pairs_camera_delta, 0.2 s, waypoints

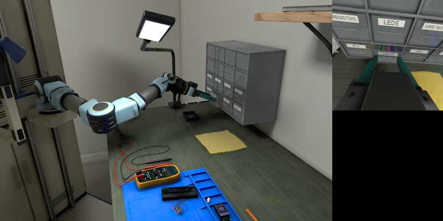R 221 -65 1218, 89 28 36, 25 36 -90, 55. Camera 541, -4 -93 -37

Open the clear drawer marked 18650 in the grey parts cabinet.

position x=-35 y=+4 z=-7 rotation rx=+0.1 ry=+0.0 rz=+0.0 grip=-10
